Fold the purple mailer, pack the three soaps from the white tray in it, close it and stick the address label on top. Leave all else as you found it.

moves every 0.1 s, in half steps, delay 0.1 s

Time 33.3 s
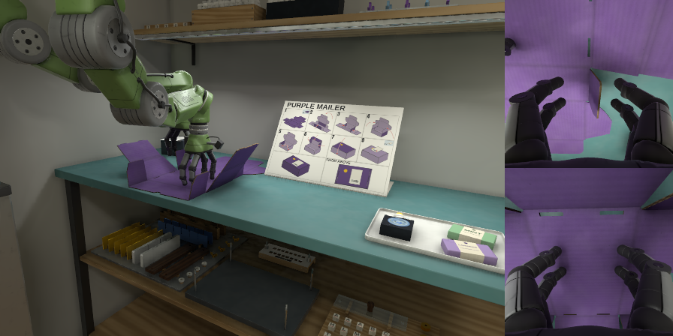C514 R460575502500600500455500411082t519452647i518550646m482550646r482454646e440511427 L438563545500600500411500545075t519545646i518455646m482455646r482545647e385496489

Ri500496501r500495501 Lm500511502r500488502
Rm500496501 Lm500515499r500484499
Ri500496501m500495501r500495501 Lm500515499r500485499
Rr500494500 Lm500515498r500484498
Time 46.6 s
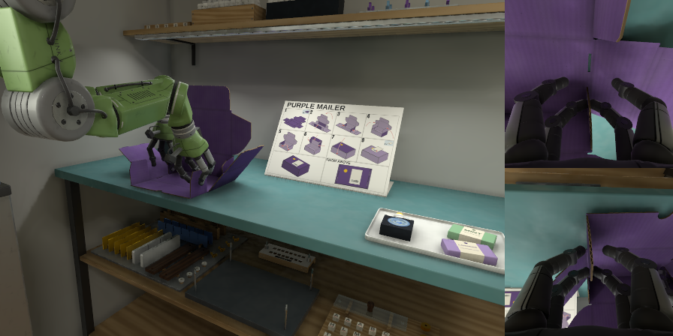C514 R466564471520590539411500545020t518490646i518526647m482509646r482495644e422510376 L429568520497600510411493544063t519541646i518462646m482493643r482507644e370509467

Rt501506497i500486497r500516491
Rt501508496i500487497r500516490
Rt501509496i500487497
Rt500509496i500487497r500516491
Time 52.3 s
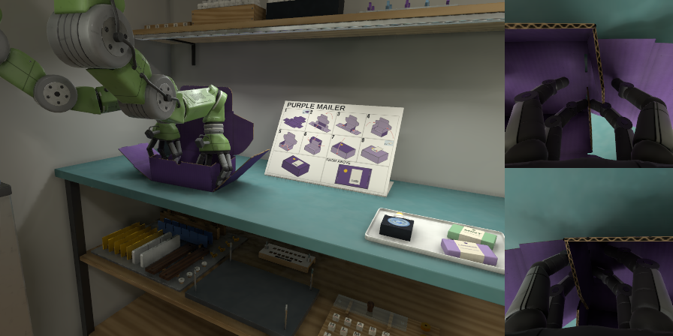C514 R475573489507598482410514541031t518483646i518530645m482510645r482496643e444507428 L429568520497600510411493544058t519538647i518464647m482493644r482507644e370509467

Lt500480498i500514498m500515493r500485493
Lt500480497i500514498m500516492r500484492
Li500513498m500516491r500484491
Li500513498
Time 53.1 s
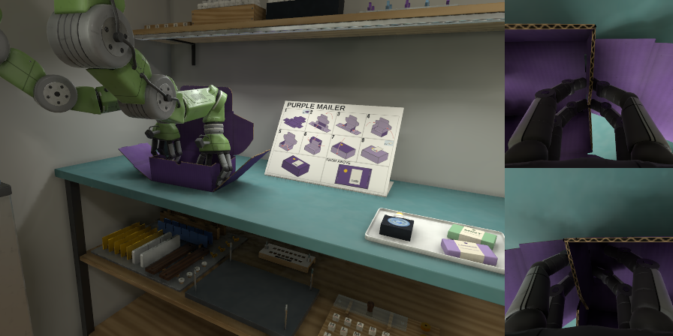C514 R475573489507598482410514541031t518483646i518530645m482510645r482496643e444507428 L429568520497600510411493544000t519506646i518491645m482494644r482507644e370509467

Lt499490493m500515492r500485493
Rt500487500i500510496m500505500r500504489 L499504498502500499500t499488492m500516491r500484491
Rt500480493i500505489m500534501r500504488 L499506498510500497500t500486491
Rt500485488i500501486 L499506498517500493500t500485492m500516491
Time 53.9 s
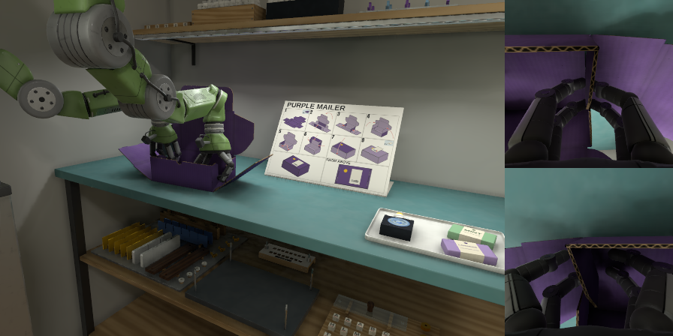C514 R475571489507598482410513541050t518467634i518532631m482541646r482500631e444507428 L429569521504597525410493543000t518503643i518489645m482494643r482507644e363512460

R500426504506500503500t500499499 L499504498502500499500
R504414507511498503500t500503496m500495494r500487501e503480494
R506406510515498505500m500491486r500468499e504482495
R511406512518500508500m500491486e511472498 Le500500500
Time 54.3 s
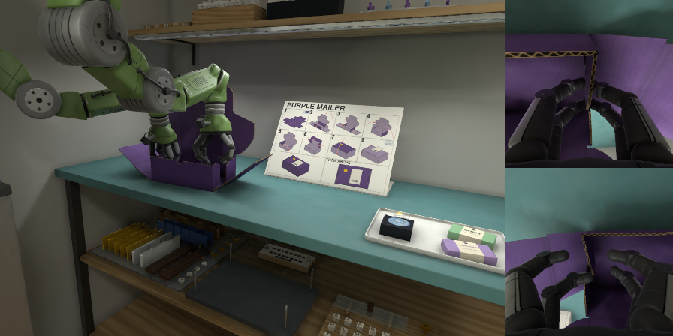C514 R475556490505599489409509541049t518467632i518532630m482540644r482495631e444503427 L429569521505597526410493543000t518503643i518489645m482494643r482507644e363512460

R529414511520500514500m500494489r500479499
R549428504519500521500
R570454497518500527500m500499498
R579476494514500529500
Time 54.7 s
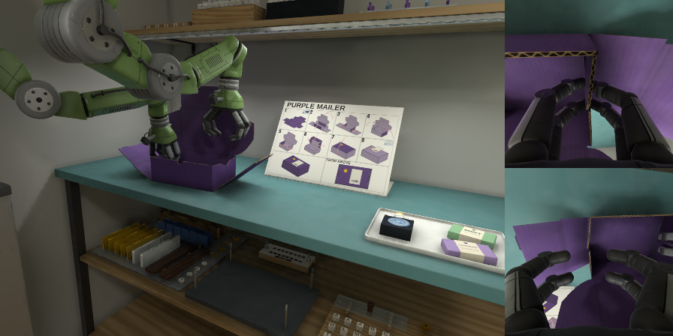C514 R483539493492600504409491541047t518468631i518532630m482532631r482469631e448497427 L429569521505597525410493543000t518503643i518489646m482494643r482507644e363512460

R553490495508500518500
R517496497
hold
hold
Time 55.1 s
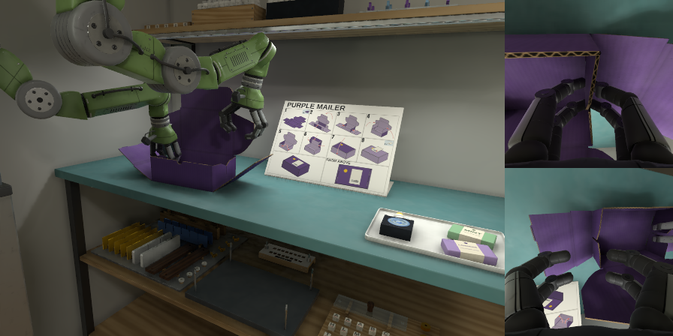C514 R492537492481598509411479540047t518468631i518532630m482532630r482468631e456493429 L429569521504597526410493543000t518503643i518489646m482494643r482507644e363512460

R496500500
hold
hold
R537504484498500497500
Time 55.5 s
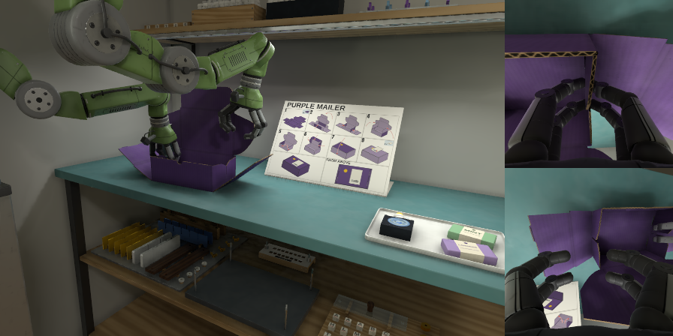C514 R492537492481598509411479540047t518468631i518532630m482532630r482468631e456493428 L429569521505597526410493543000t518503643i518489646m482494643r482507644e363512460

R573510467498500492500
R588512461498500492500
R590512460496498493500
R588514461495500491500
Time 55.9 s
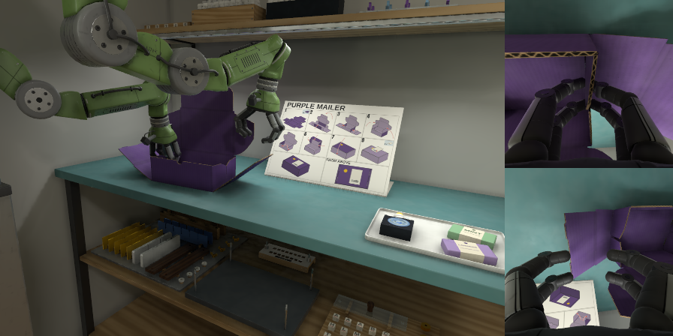C514 R508539486485599507410484540047t518468631i518532630m482532630r482468631e462493429 L429569521505597526410493543000t518503643i518489646m482494643r482507644e363512460

R582520462496500489500e538516501 Le500498500
R573538467496500489500
R558556473497500490500
R532558484
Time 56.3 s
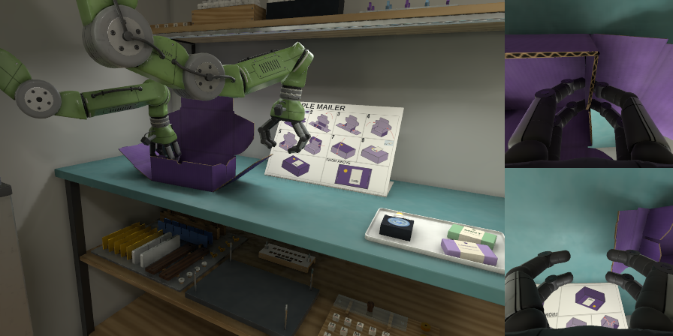C514 R525546478491600503409490541047t518468631i518532630m482532630r482468631e470496429 L429569521505597526410493543000t518503643i518489646m482494643r482507644e363512460

R508554493501500497500
R497550499503500501500
R492546502503500505500
R475524509506500515500
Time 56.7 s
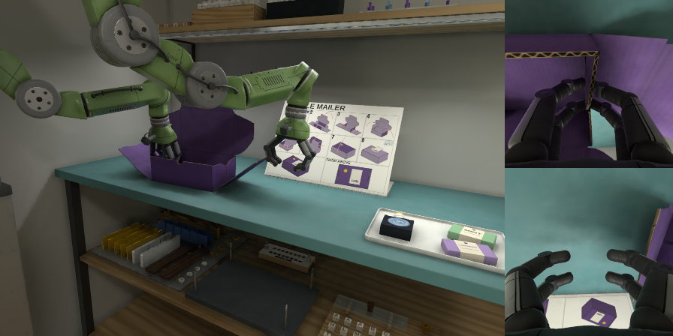C514 R528558477490599504409490540047t518468631i518532630m482532630r482468631e472500428 L429569521505597526410493543000t518503643i518489646m482494643r482507644e363512460

R460502518512500525500
R454496520515500530500
R455500519514500529500
R459504517514500529500
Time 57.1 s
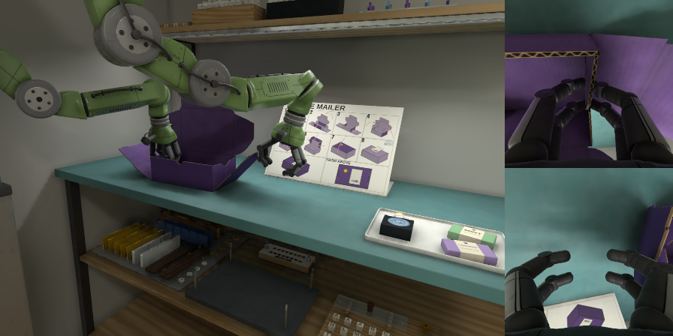C514 R520560481472595512413469538047t518468631i518532630m482532630r482468631e474499428 L429569521505597526410493543000t518503643i518489646m482494643r482507644e363512460

R459508517512500530500
R457510518511500528500
R457514518513500527500
R456518516514500529500
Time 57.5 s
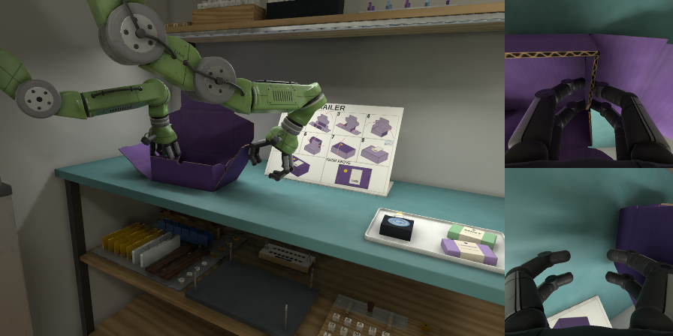C514 R510562485453586521422448535047t518468631i518532630m482532630r482468631e476497429 L429569521504597526410493543000t518503643i518489646m482494643r482507644e363512460

R458518515513500527500
R465510515511500524500
R472502511509500520500
R477500508508502518500
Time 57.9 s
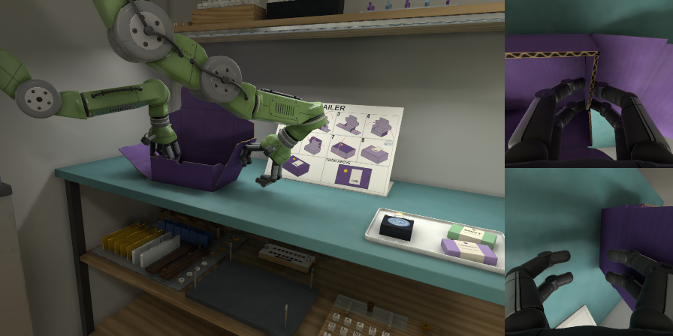C514 R502565489437572528434431529047t518468631i518532630m482532630r482468631e479497430 L429569521505597526410493543000t518503643i518489646m482494643r482507644e363512460

R474500508508502518500
R466494513508500518500
R457490518507500517500
R454486520506500510500
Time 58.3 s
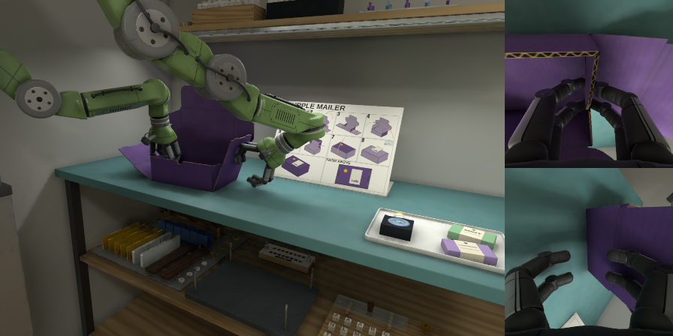C514 R496564491428561532444421525047t518468631i518532630m482532630r482468631e482496432 L429569521504597526410493543000t518503643i518489646m482494643r482507644e363512460

R453480518503500505500
R453476518499500498500
R454476520496500493500
R450478522494500485500m500500501e447520491
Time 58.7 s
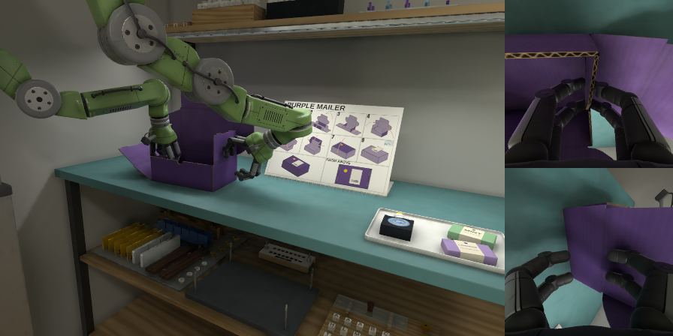C514 R486560496427560533446420524047t518468631i518532630m482532630r482468631e475498431 L429569521504597526410493543000t518503643i518489646m482494643r482507644e363512460

R449484520493500479500
R460496514496500472500i500502501
R473506509501500465500i500503502m500503502 Lt501500500m500508497r500489496
R484510505502502464500i500504502m500503501 L499504498t501500501m500512496r500486495
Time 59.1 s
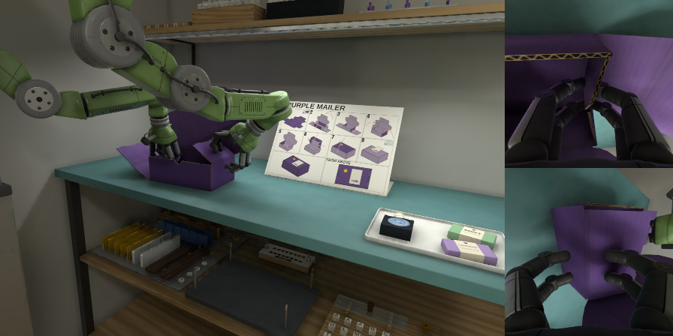C514 R478558499439573531432432527045t518468631i518530629m482530630r482468631e462502427 L429569521504597526410492543000t518503644i518489646m482494643r482508644e363512460

R489512502504504463500i500504503 Lm500514494r500486494
R492514502503504461500i500504503 Lt501494499m500515493r500485493
R494516501502504464500m500500499 Lt501491497m500516491r500484491
R497512499503504477500i500502502 Lt501488495
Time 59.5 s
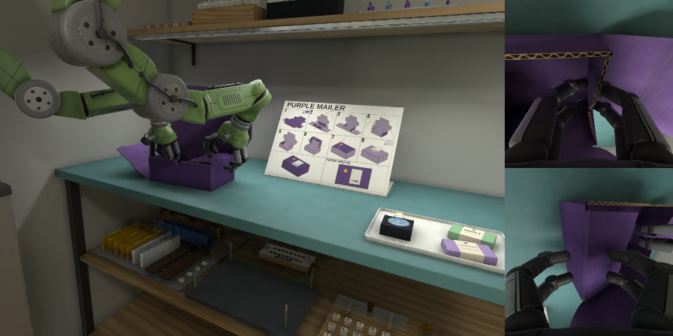C514 R477560500464587534415454528049t518468631i518534631m482533631r482468631e450508420 L429569521505596526410493543000t519506646i518492645m482494644r482508644e363512460

R499506498
Ri500500501
Ri500499500
R500506500501500497500t500502499i500499500m500497500r500503500
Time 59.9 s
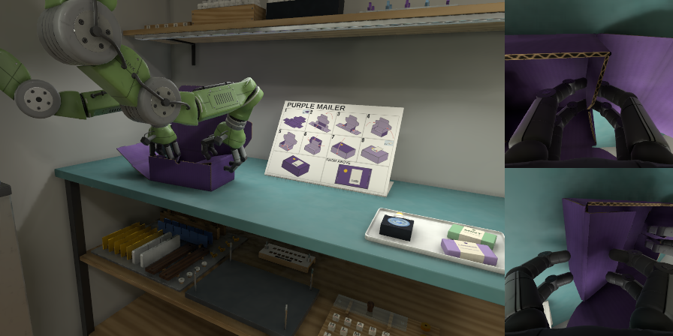C514 R477561500468588535414457528050t518468631i518535632m482532630r482468631e448509418 L429569521504596526410493543000t519505646i518491645m482494644r482508644e363512460

R492512507500502484500t500507499i500498500m500491500r500508500
R488518511502506471500t500499501i500497500m500497500r500502500
R493520508506508466500t500501500i500492498m500496498r500504498
R502522503506508466500
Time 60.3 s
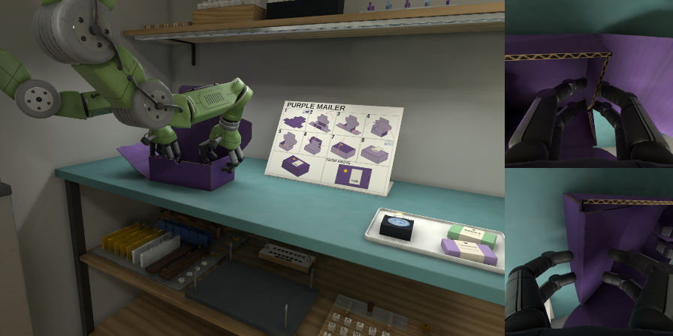C514 R476564502484591538409471531047t518470631i518533631m482527630r482472630e443511415 L429569521504596526410493543000t519505646i518491645m482494644r482508644e363512460

R507524500507508468500t500505498i500490497m500495498r500506498
R509524499509508472500m500496500
R508522498509508476500
R503522498508506482500t500502500i500495500m500497500r500503500
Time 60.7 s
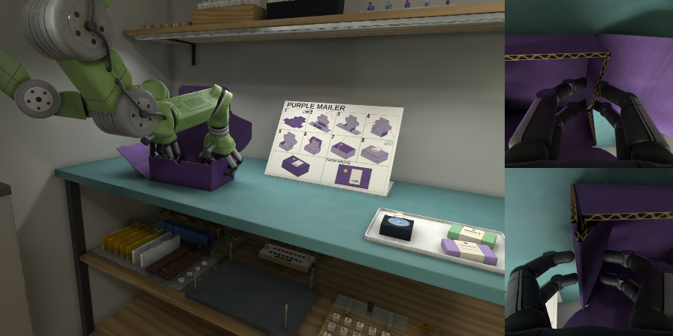C514 R478569503505590543407489535034t518475629i518525629m482523629r482478628e437515408 L429569521505596526410493543000t519505646i518491645m482494644r482508644e363512460

R504520500505506485500t500503500i500495500m500496500r500504500
R504518500503504489500t500504499i500494499m500495499r500504499
R506520499499504491500t500505499i500492498m500494499r500506499
R507524496498504492500t500505499i500490498m500494498r500507498
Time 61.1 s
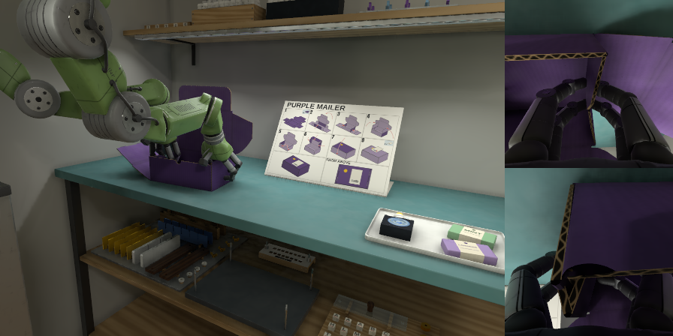C514 R479573503514588545408495538030t518478629i518524629m482519628r482480628e436516406 L429569521505596526410493543000t519505646i518491645m482494644r482508644e363512460

R506526494498504492500t500504499i500490497m500494498r500507498
R506526494t500503499i500491498r500506498
R505532493t500497503i500502504m500506504r500495504
R503538494m500508505r500493505
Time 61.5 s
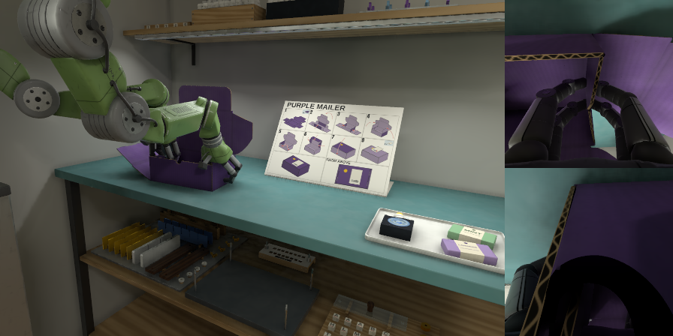C514 R480575503520588543409501541019t518483628i518517628m482515627r482484627e436516406 L428569521505596526410493543000t519505646i518490645m482494644r482508644e363512460

R503538494i500505504m500509505r500492505
Ri500503502m500503501r500497501
Rm500500499r500500499
Rm500498499
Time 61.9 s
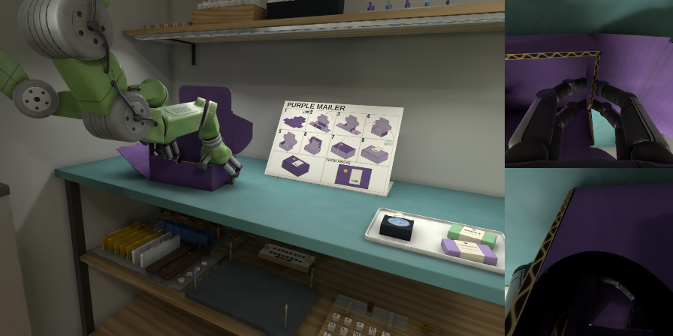C514 R480576503520589541409502541027t518479631i518522631m482522631r482478631e436516407 L428569521505596526410493543000t519504646i518490645m482494644r482508644e363512460

hold
R504522495505498501500t500506500i500499500m500495500r500505500
R502502496504498500500t500505499i500499499m500494499
R502490496r500505500
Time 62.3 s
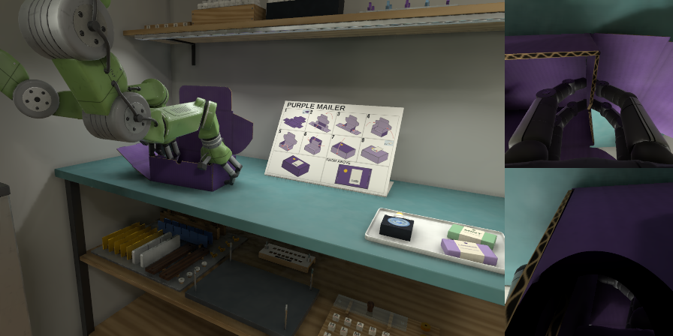C514 R480576502521589540409503542025t518481631i518522632m482520631r482480631e436516407 L428569521505596526410493543000t519504646i518490645m482494644r482508644e363512460

R503490498t500498500m500499500r500505500
Rt500500498i500496498m500496498r500504498
Rt500508495i500484492m500485492r500514492
Rt500516490i500475484m500475483r500523483
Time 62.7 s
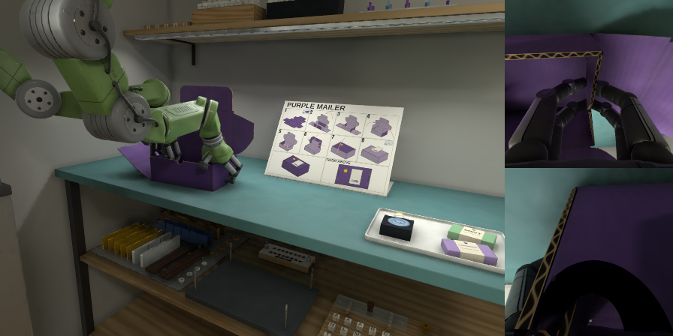C514 R481574502521589542409502541022t518482630i518521630m482517631r482484631e436516406 L429569521505596526410493543000t519504646i518490645m482494643r482508644e363512460

R497504499t500517490i500474483m500475482r500527480
R496508500i500485492m500483489r500524482
hold
hold
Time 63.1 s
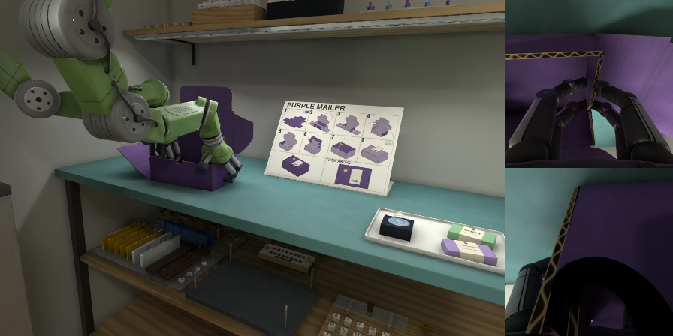C514 R481575502521589541409502541006t517487628i518509624m482509626r482488629e436516406 L429569521505596526410493543000t519504646i518490645m482494643r482508644e363512460

Rt501513491
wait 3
R496516500
R496524500
R496532500m500482487r500523482
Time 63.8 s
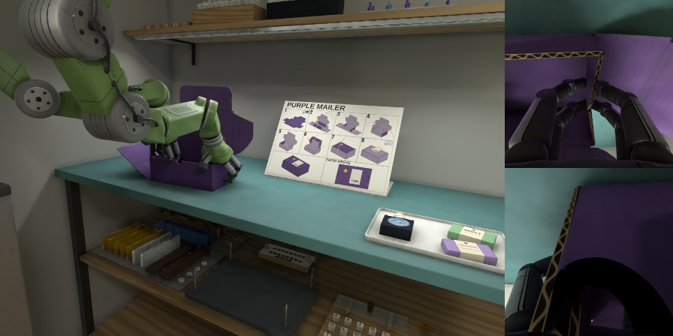C514 R481575502521588542409502541005t518488628i518509624m482509626r482488629e436516406 L429569521505596526410493543000t519504646i518490645m482494643r482508644e363512460

R495538499
R496538498
R496538498
hold
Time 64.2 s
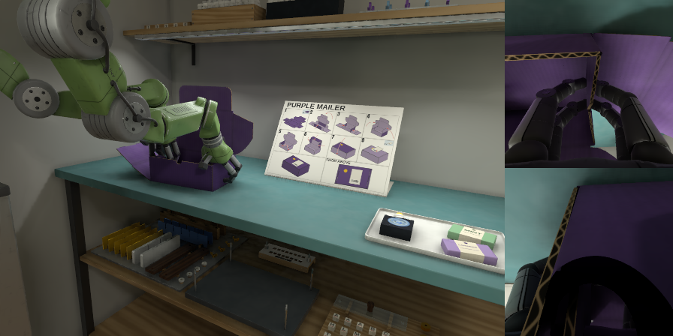C514 R481575502521588542409503541005t518487628i518509624m482509626r482487629e436516407 L428569520505596526410493543000t519504646i518490645m482494643r482508644e363512460

hold
Rt500507496i500492497m500490495r500513493
Rt500499500i500499500m500499500r500501500
Ri500501500m500501500r500499500
Rt500499500i500502500m500502500r500499500
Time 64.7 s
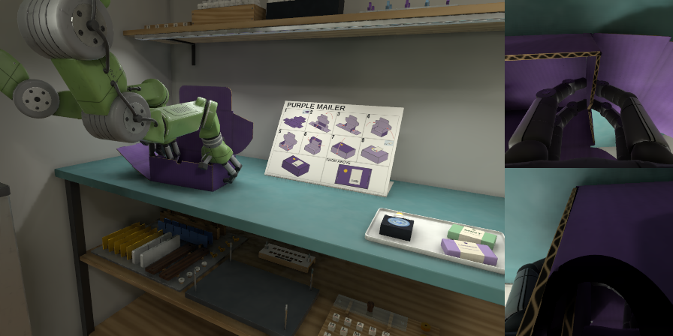C514 R481575502521589541409503541006t518486628i518508624m482508626r482487629e436516407 L428569520505596526410493543000t519504646i518490645m482494643r482508644e363512460

Rt500499500i500503500m500503500r500499500
Rt500498500r500499500
hold
Rm500501500
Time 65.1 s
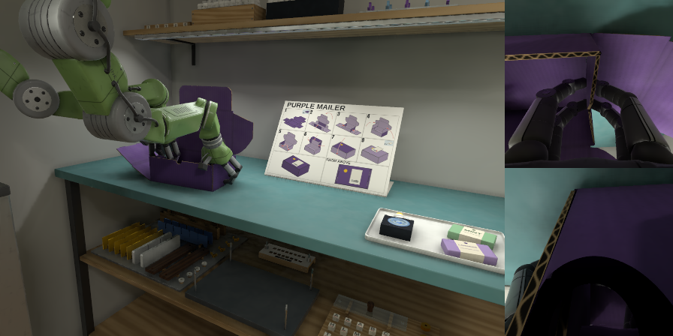C514 R481576502521589540409502541011t518484628i518511624m482511626r482484630e436516407 L428569520505596526410493543000t519504646i518490645m482494643r482508644e363512460

Rr500500499
hold
hold
R499530498
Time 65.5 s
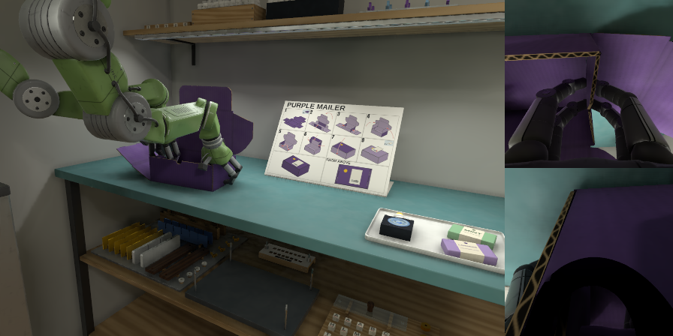C514 R480576502520589540409502541012t518483628i518511624m482511626r482483629e436516407 L428569520505596526410493543000t519504646i518490645m482494643r482508644e363512460

R499532498
Rr500501500
R501530497t500501500
hold
Rr500502500
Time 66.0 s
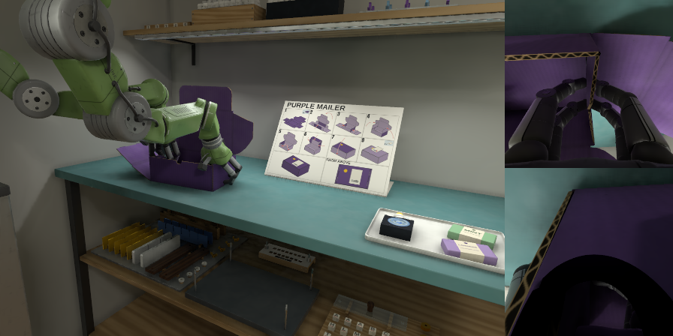C514 R480576502521589540409503541012t518483628i518511624m482511626r482483629e436516408 L428569520505596526410493543000t519504646i518490645m482494643r482508644e363512460

Rt500500503i500502507m500500505r500498502 Lt499499499i500506498m500503499r500496499
Lt500499500i500501500m500501500r500499500
Lt500501500i500499500m500499500r500501500
Ri500497502m500496501 Lt500516500i500481500m500517478r500520501
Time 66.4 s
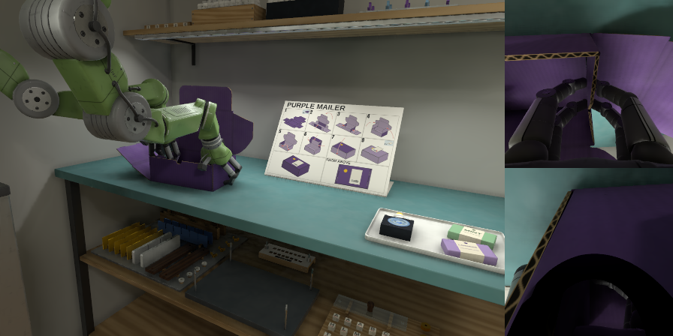C514 R480576503521589540409503542015t518482630i518513629m482512630r482482630e436516408 L428568520505596526410493543000t519506646i518490646m482493644r482509644e363512460

Ri500497502m500495500 Lt499514496i500501494m500528466r500501496
Rm500495500 Lt499499492i500520485m500532458r500481487
Ri500497502m500495500 Lt500491492i500525486m500521476r500474486
Ri500498503 Lt500494496i500511494m500516485r500476488
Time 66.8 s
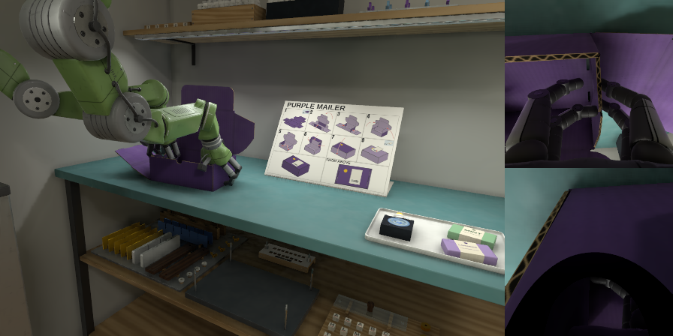C514 R480577503521589541409502542011t518482631i518509628m482508631r482481631e436516407 L428569520505597526410493543012t518517643i518489641m482507626r482521644e363512460

Ri500498503 Lt500506501i500491504m500511491r500485493
Lt500512503i500482507m500507495r500495498
Ri500498503 Lt500518504i500475508m500502499r500504500
Lt500515503i500486501m500482506r500499496
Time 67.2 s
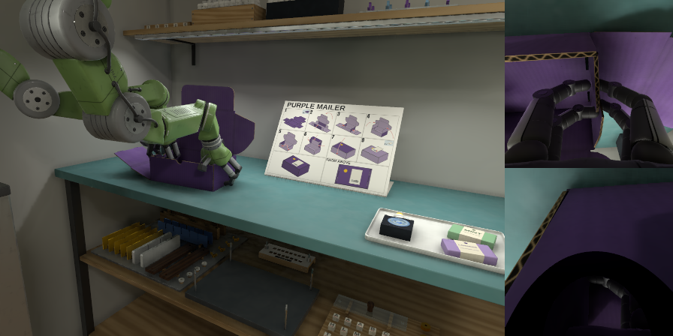C514 R480577503521589541409502542010t518481631i518507628m482505631r482481631e436516407 L428569520504596526410492544017t518521643i518488641m482508625r482523644e363512460

Ri500498503 Lt500493492i500502488m500472506r500490484
Lt500491486i500502487m500468504r500494483
Ri500498503 Lt500497487i500495490m500477501r500505490
Rt500507497i500499500m500494496r500506497 Lt500510494i500486497m500483500r500516499
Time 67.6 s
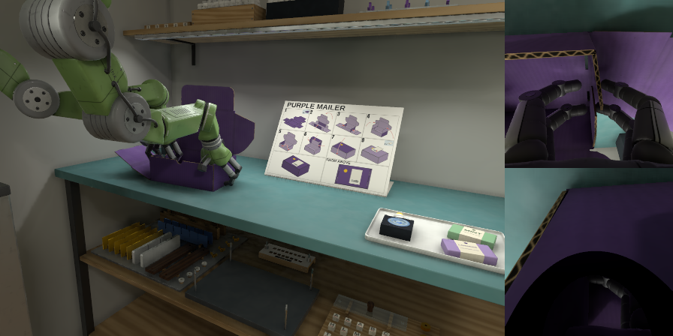C514 R480577503521589541409502542009t518481631i518506628m482505631r482481631e436516407 L428569521505596526410493543022t518521638i518483634m482486631r482516631e363512460

Rt500514493i500489494m500484489r500517491 Lt500511498i500487499m500489500
Rt500521488i500480486m500476480r500526483 Lt500507500
R502518492502500499500t500521487i500479485m500474477r500528481 Lt500504501i500496500m500497500r500504501
R506508490500502496500r500527481
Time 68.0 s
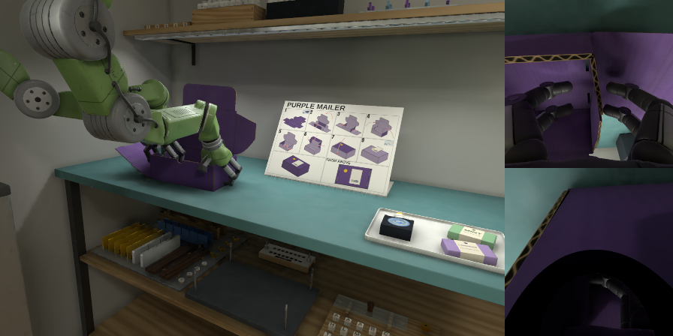C514 R481577503521589541409502541005t518484630i518504626m482504630r482483630e436516407 L428569521505596526410493543047t518531631i518469630m482468631r482531630e363512460

R507504492500502493500 L502488499t500500499
L502462499
R501502495 L500440500494498501500
L500426500486496504500
